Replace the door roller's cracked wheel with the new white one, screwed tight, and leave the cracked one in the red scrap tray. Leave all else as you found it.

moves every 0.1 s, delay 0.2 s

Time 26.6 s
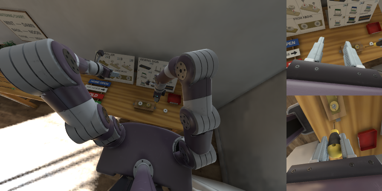C558 R526656341499600500542500591031e538542301 L453614366539575554581500442050e454528285

R482499511500516500500
R482500511501515500500
R484500509501514500500
R486500508500512500500
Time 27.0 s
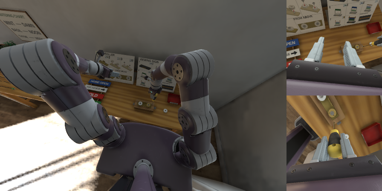C559 R519654346500600500563500578031e534545303 L453614366539575554581500442050e454528285

R490500505500509500500
R494500503501506501500
R498499501
R500498499500500500500
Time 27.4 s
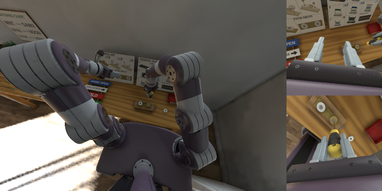C559 R513655349500600500575500566031e531548305 L453614366539575554581500442050e454528285

hold
R501499499
hold
hold
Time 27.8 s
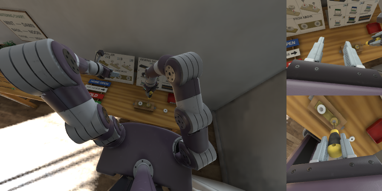C559 R512654350500600500575500566031e531548305 L453614366539575554581500442050e454528285

R500503498500500500490
R500506497
R500504498
hold
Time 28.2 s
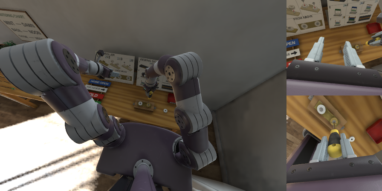C559 R512656350500600500575500566031e531548305 L453614366539575554581500442050e454527285

hold
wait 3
R502502497
R503505496
R503505497
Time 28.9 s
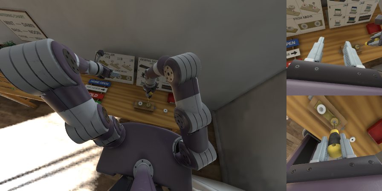C559 R512657349500600500575500566031e531549306 L453614366539575554581500442050e454528285

R502503498
R501501499
hold
hold
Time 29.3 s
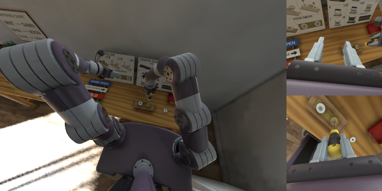C559 R513659349500600500575500566031e531549306 L453614366539575554581500442050e454528285

R500501499
R500503499500496499500
R501502499500477499500
R501500499500456500500
